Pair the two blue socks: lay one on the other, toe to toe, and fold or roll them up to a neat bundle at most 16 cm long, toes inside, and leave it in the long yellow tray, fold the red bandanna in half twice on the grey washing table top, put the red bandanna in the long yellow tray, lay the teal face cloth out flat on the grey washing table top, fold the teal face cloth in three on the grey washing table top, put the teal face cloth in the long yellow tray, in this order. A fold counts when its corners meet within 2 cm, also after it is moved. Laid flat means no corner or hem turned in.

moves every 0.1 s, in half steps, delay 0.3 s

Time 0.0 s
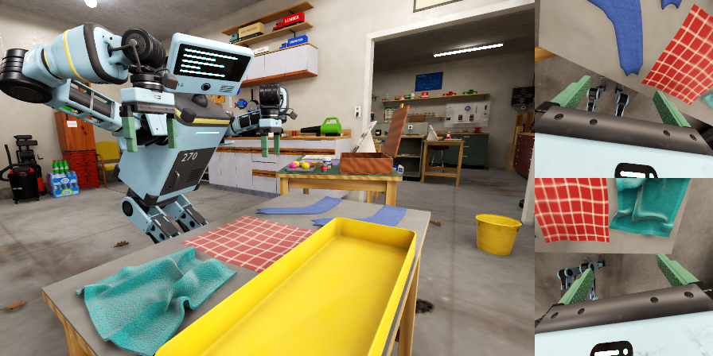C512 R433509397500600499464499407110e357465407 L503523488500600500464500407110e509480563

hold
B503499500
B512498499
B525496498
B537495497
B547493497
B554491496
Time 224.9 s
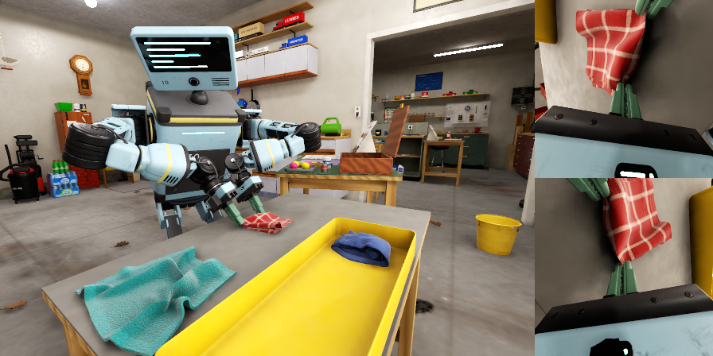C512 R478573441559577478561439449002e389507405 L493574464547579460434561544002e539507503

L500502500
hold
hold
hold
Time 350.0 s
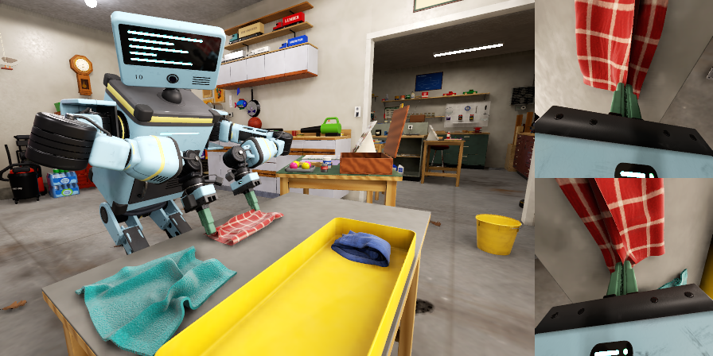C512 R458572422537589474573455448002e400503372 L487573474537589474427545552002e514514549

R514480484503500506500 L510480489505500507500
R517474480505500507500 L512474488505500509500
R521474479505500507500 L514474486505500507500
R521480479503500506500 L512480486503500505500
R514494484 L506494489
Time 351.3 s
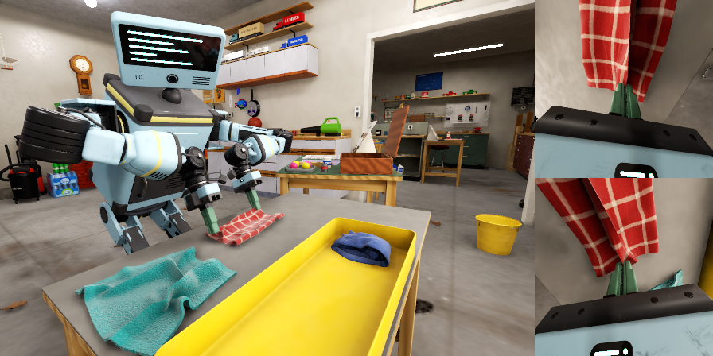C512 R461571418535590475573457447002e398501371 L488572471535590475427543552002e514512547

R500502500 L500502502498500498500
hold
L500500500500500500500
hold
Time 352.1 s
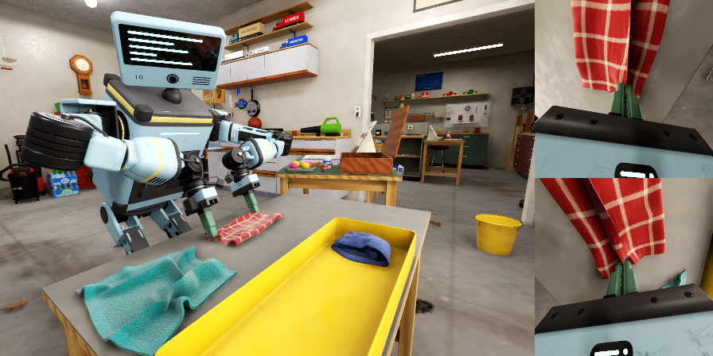C512 R460573419537589474572455448002e399503371 L487574472537589474427545552002e514515546

R496502501
hold
hold
hold
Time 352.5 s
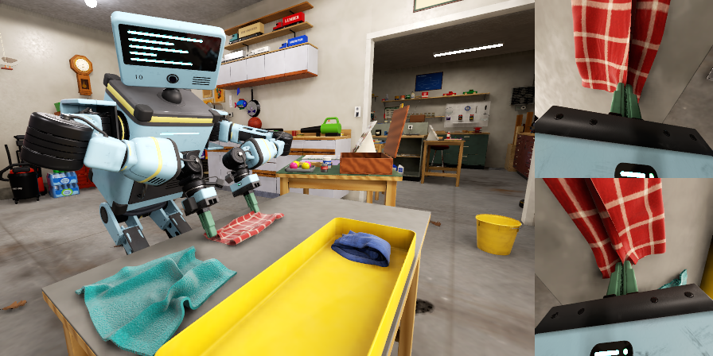C512 R459573419537589474572455448002e398503371 L487574472537589474428545552002e514515547

R498496502501500504512 L498498502502500502512
R495494503503500506500 L495494503505500507500
hold
R500500500502500500500
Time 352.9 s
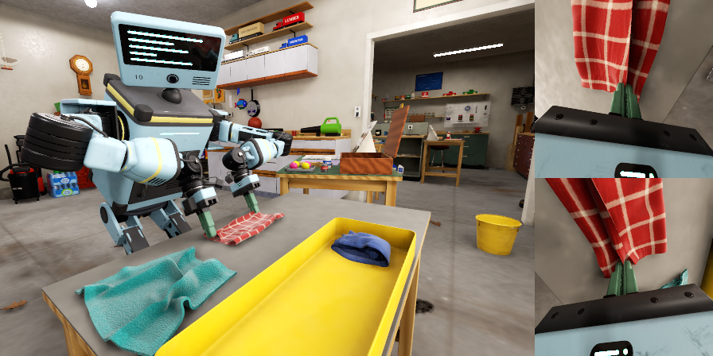C512 R459574419536589474573455448002e398504371 L487575472536589474427545552002e514515547

hold
R500500500
hold
hold
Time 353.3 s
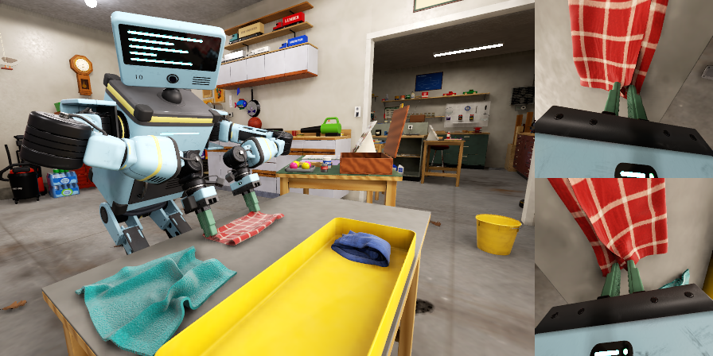C512 R459573420534591476574458447014e398503371 L487574473534591476426542553014e514514547

R495500503503500505500 L495502503503500505500
R489502509509500511500 L491502507507500511500
R482504512513500520500 L486504512514498518500
R475502517519500525503 L482502516519500525503
R473494518518500527503 L479494517520500527500
R475486517517500525497e500482498 L482486516519500525500
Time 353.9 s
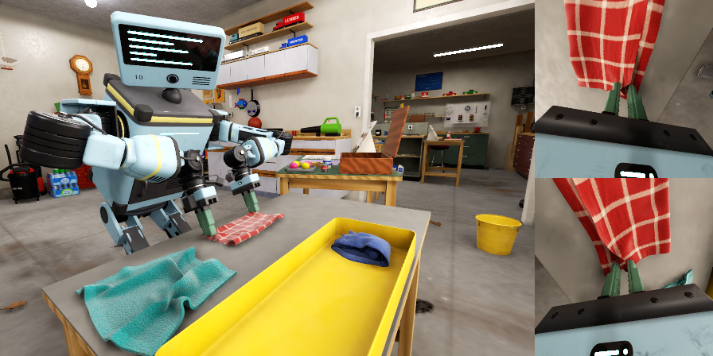C512 R457573420531593478575462446014e398503371 L486574473530593478425538554014e514514547

R486472512515500520500 L489472507513500520497
R497462504512500516495 L500462498510500516492e503472492
R511458493508500513500 L514458488509500511500
R522460487509500511500 L523460481509500511500
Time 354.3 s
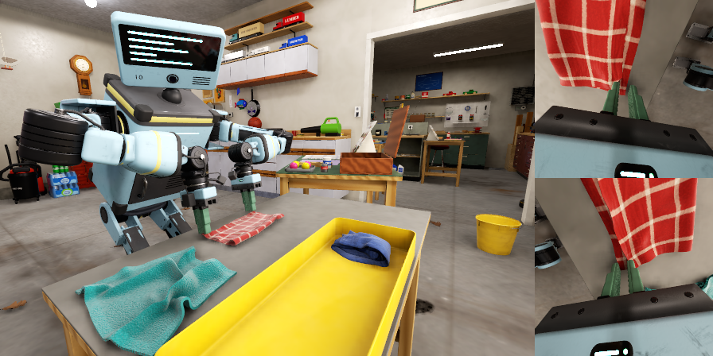C512 R452572424513599491580484443014e398501371 L482573477512599491420515557017e514512547

R522470487507500507500 L521470483507500509500
R518480490503500505500 L514480486503500505500
R509490495 L509490493502500502500
R504496499500500502503 L505496497502500500503
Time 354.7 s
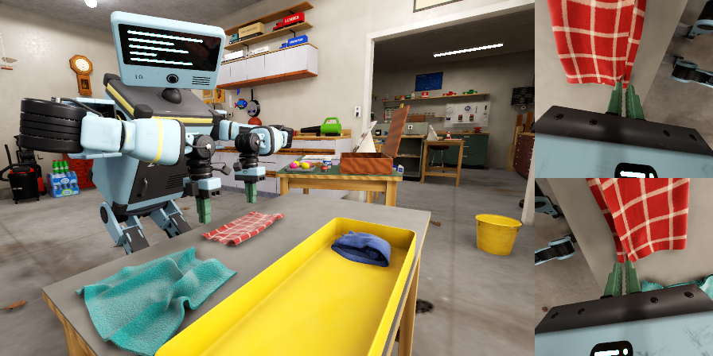C512 R454563423502600499581497442008e398496371 L484564475502600498419503558008e515507545

R500500500500500500503 L502500500500500500503
R500500500500500500497 L500500500
L500500500500500500497
hold
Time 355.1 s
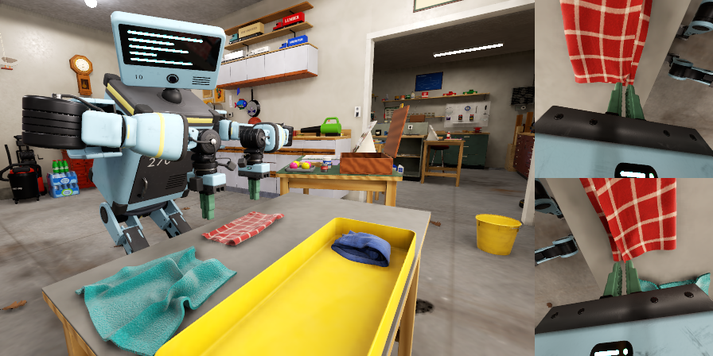C512 R456561422500600500581500442011e399495371 L486562473500600501419499558010e515505544

hold
hold
hold
R505506497502500502500 L503506496502500502500
